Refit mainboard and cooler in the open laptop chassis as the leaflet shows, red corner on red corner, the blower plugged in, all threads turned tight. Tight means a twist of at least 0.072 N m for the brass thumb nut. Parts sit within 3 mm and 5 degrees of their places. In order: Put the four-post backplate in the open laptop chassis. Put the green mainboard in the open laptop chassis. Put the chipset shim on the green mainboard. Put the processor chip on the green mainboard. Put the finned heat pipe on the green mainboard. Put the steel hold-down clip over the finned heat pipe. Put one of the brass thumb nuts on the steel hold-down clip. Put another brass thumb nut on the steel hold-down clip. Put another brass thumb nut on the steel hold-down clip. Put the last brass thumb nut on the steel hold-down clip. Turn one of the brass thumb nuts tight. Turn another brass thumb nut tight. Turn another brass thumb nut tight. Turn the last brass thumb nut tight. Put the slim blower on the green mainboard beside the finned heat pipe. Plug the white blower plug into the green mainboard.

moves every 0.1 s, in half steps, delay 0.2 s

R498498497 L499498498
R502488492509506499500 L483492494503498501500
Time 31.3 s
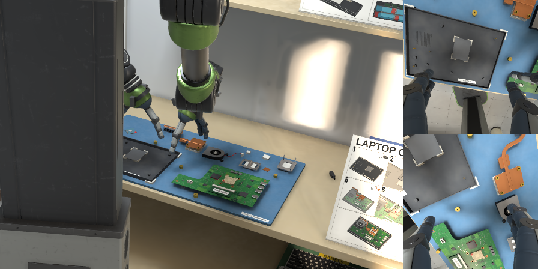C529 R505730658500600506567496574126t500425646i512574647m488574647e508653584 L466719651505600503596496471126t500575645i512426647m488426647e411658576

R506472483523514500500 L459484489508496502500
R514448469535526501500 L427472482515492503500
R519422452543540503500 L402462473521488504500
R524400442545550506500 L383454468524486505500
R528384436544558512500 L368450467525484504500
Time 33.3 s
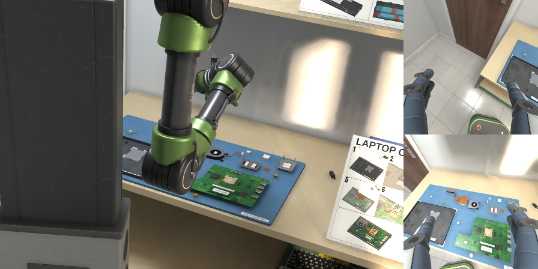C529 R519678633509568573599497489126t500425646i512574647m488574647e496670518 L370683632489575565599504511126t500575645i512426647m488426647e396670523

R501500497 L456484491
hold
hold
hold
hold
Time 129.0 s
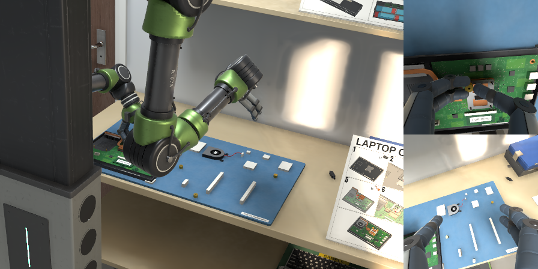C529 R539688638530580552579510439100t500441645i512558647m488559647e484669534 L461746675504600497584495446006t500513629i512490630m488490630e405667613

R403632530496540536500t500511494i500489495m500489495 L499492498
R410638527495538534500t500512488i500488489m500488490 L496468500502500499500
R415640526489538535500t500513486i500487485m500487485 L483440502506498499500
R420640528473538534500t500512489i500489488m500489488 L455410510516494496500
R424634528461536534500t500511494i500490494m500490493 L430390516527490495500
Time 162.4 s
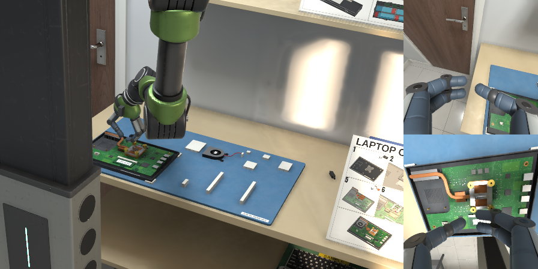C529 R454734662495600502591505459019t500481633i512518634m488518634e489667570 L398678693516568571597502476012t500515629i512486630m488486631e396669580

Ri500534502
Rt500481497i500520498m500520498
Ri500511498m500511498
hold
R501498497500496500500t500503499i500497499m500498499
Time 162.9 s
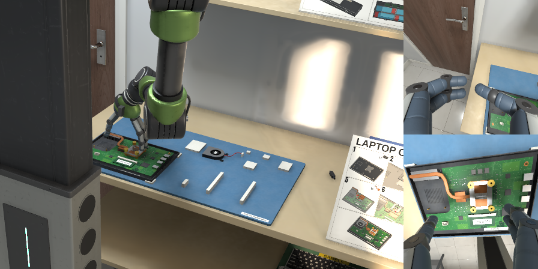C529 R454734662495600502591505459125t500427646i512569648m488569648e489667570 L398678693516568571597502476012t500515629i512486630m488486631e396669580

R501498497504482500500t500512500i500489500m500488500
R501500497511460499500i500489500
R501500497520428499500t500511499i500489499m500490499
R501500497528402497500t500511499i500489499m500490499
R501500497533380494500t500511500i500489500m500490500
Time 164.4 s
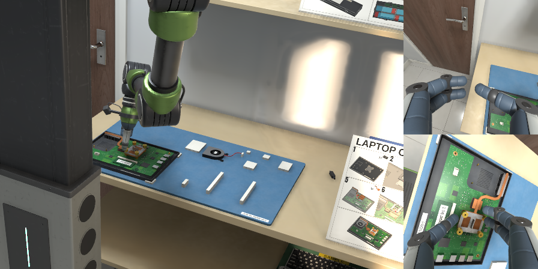C529 R455735663485594532489467594041t500471646i512528647m488530647e485663580 L398678693516568571597502476012t500515629i512486630m488486631e396669580

R501500497520360451500t500502500i500499500m500498500
R501500497518360452500t500505499i500496499m500496499
R503500496514360452500t500501500i500499500m500498500
R504500498510360454500t500505499i500496499m500495499
R504502498506360454500t500506498i500495499m500494499
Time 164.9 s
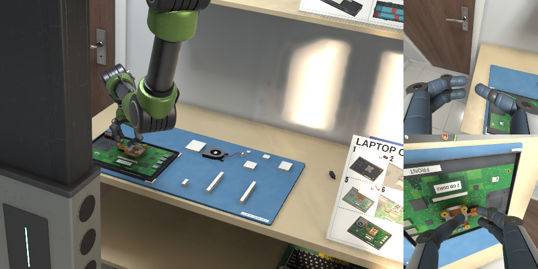C529 R454735663484594530408475531019t500482645i512518646m488519647e481665574 L397678693516568571597502476012t500515629i512486630m488486631e396669580

R502500499503358458500t500500501i500500501m500499500
R501502497498358461500t500502500i500498500m500498500
R502500499493358465500t500499502i500499501
R503500501487362471500t500502499i500498499m500498499
R503500501483368475500t500499500i500499500m500499500
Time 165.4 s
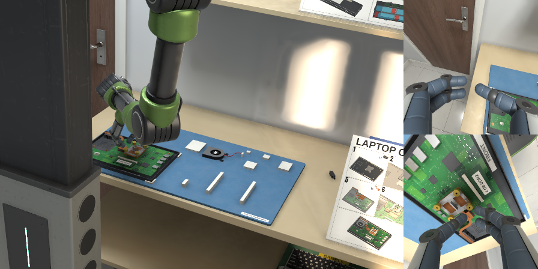C529 R454736662489598517425503434012t500486645i512514646m488514646e484667565 L398678693516568571597502476012t500515629i512486630m488486631e396669580

R502500504481378481500
R503504505484402486500m500500501
R502512504488428490500
R503512501493458495500
R501506497496480497500
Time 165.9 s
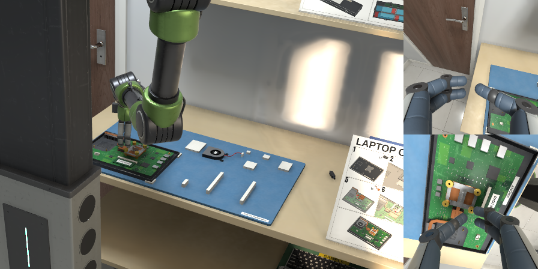C529 R454736663498600498502498400011t500485645i512513646m488513646e486667566 L398678693516568571597502476012t500515629i512486630m488486631e396669580

hold
hold
hold
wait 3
R503500496
hold
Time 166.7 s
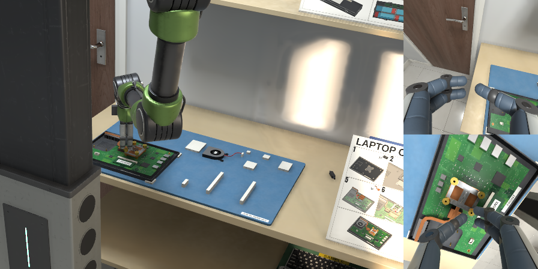C529 R455738663500600495515495401011t500485645i512513646m488513647e486667568 L398678693516568571597502476012t500515629i512486630m488486631e396669580

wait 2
R501504497
R499512498499500498500
R500516500
R500516500
R501512497
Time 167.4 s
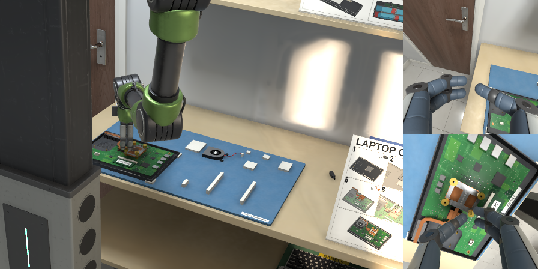C529 R455739663501600495515495401011t500485645i512513646m488513647e486667568 L398678693516568571597502476012t500515629i512486630m488486631e396669580

hold
R501500497
hold
hold
R502498499500502500500t500504500i500495500m500495500
R502498499503506501500
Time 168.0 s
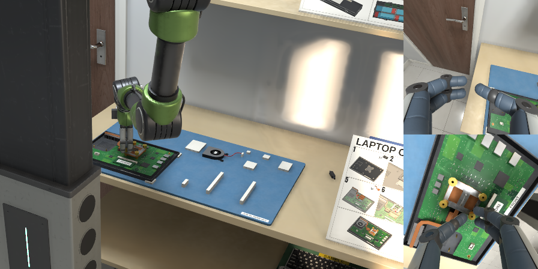C529 R455741663501600494515494401011t500485645i512513646m488513647e485667569 L398678693516568571597502476012t500515629i512486630m488486631e396669580

R502498499503510501500t500504500m500495500
R502498499501518502500i500495500m500494500
R503500496500548500500t500499500i500495500m500494500
R503500496500584500500t500501500i500499500m500498499
R503500496499616498500t500505498i500498498m500497497
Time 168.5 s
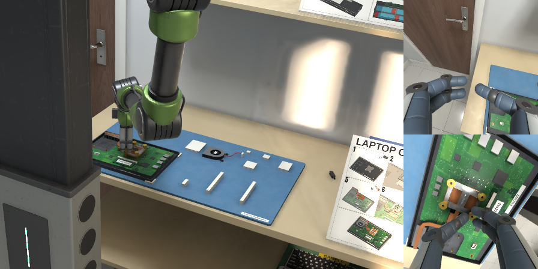C529 R455741663500600495508495400004t500488646i512509647m488509648e485667569 L398678693516568571597502476012t500515629i512486630m488486631e396669580

R504498498500632500500t500508497i500497498m500495497
R504498498502640499500
R504496498502644499500
R503496496502646499500
R502496495502646499500
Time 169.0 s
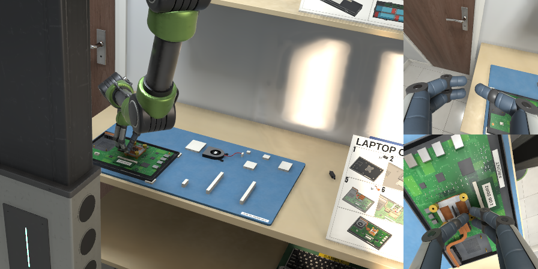C529 R456741662496600496430494429001t500489645i512506646m488508647e481664575 L398678693516569571597502476012t500515629i512486630m488486631e396669580

R502498495499644498500
R502496495499644498500
R499496494499644498500
R499496494499644498500
R499496494498644501500
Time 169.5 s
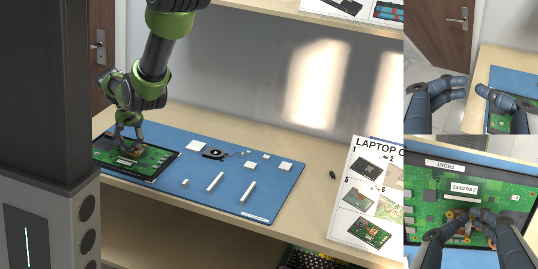C529 R456741662494600502404494526001t500489645i512507646m488508647e475657589 L398678693516568571597502476012t500515629i512486630m488486631e396669580

R500496496498644501500
R500496496498644501500
R498498496500644500500
R498498496500644500500
R497498499500644500500
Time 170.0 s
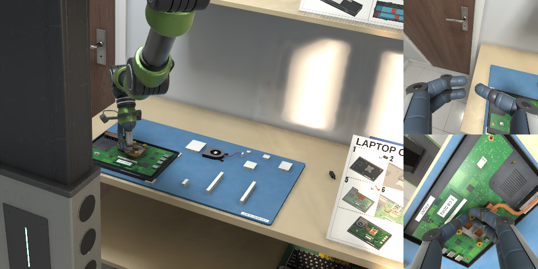C529 R455741662499600506475494597001t500489645i512506646m488508647e476651599 L398678693516568571597502476012t500515629i512486630m488486631e396669580

R497498499499646503500
R497498499499646503500
R499498498501646502500
R500498500501644502500
R500498500501644502500
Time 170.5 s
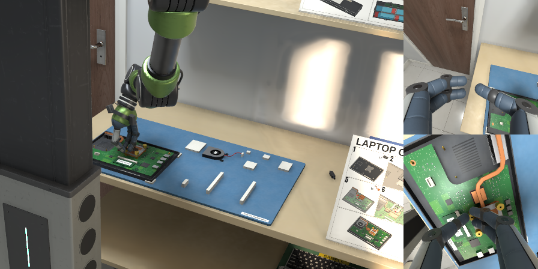C529 R454741662504600504572494569001t500489645i512506646m488508647e482656593 L398678693516568571597502476012t500515629i512486630m488486631e396669580

R500498500501644502500
R500498500501644502500
R502498499501644502500
R503498501503638501500
R503498501503630501500
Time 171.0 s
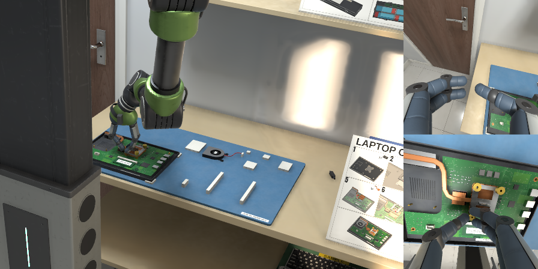C529 R454741662506600498596494472001t500489645i512506646m488508647e487664578 L398678693516568571597502476012t500515629i512486630m488486631e396669580

R501498502503610501500
R500498500503570501500m500493497
R500496500503534501500
hold
hold
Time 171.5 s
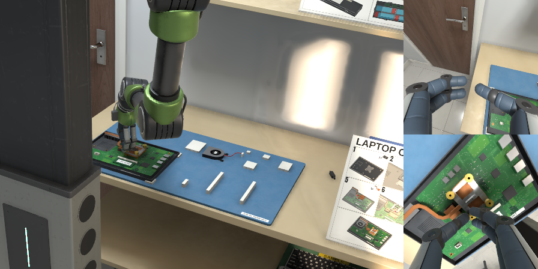C529 R455741663502600495548495412001t500489645i512506646m488508647e487667569 L398678693516568571597502476012t500515629i512486630m488486631e396669580

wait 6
R500496496t500503499i500499500m500496499
R500496496500494500500t500501500i500499500m500499500
R500496496499460498500t500499500i500501500m500501500
R500496496499422498500t500497500i500502500m500502500
R500494496500388500500t500497500i500504500m500503500
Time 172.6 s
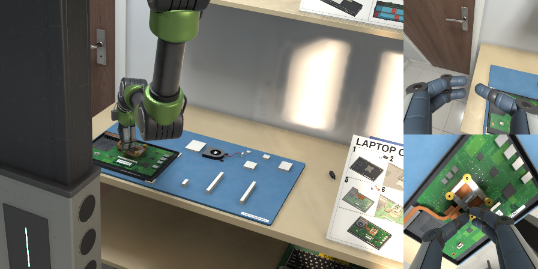C529 R455741663502600496546495411002t500489645i512507646m488509648e487667569 L398678693516568571597502476012t500515629i512486630m488486631e396669580

R500494496501370502500m500503500
R498494496501360502500
R498496496501354502500i500503500m500503500
R498496496499354503500m500502499
R501498497498354501500i500502500
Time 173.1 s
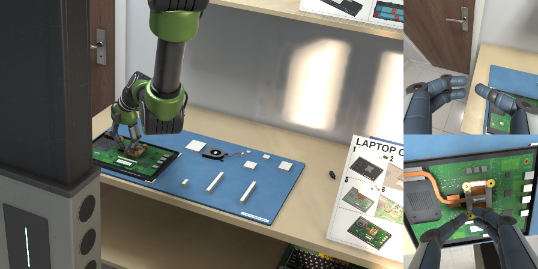C529 R455740662506600498594494467009t500485645i512510646m488512647e487665575 L398678693516568571597502476012t500515629i512486630m488486631e396669580

R501498497498354501500
R502498495498354501500i500501500
R502496495498354501500
R502496495497354499500
R502496495499354498500
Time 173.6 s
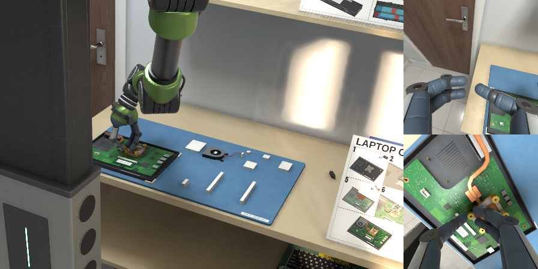C529 R455740662504600505575494566011t500485645i512513646m488514646e484658591 L398678693516568571597502476012t500515629i512486630m488486631e396669580

R503496496499354498500
R503498496499354498500
R504496498497354499500
R503498496497354499500
R503498496499354498500
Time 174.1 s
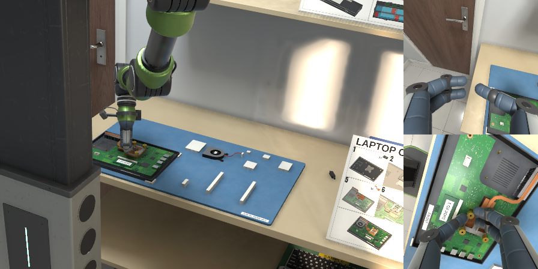C529 R455740662499600506478493597011t500485645i512513646m488514646e477651599 L398678693516568571597502476012t500515629i512486630m488486631e396669580

R504500498500354500500
R504498498502354499500
R504498498501354497500
R502498499501354497500
R502498499501354497500
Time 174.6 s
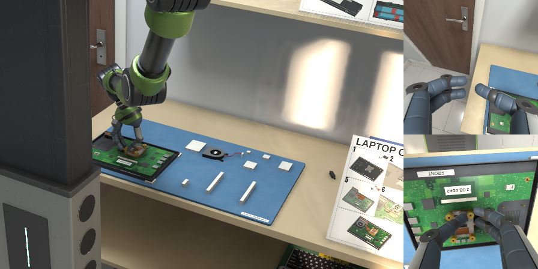C529 R455740662494600502404493528011t500485645i512513646m488514646e474656591 L398678693516568571597502476012t500515629i512486630m488486631e396669580

R500498500502354499500
R502500499502354499500
R502500499502354499500
R499502498502360499500
R499502498503366501500
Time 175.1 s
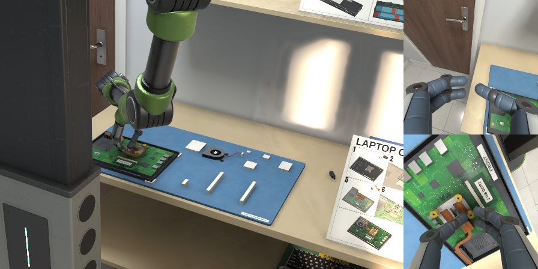C529 R455740663496600496429494430011t500485645i512513646m488514646e480664576 L398678693516568571597502476012t500515629i512486630m488486631e396669580

R500502500503386501500
R501500502503424501500
hold
hold
hold
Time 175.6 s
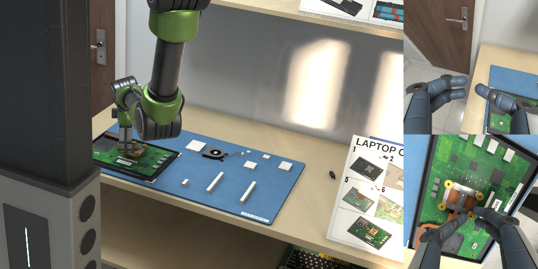C529 R455741663501600495511495401011t500485645i512513646m488514646e485667569 L398678693516568571597502476012t500515629i512486630m488486631e396669580

hold
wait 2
R501502497500504500500t500505500i500495500m500495500
R501504497500508500500
R501504497500512500500t500505500
R501502497500518500500t500500499i500495500m500495500
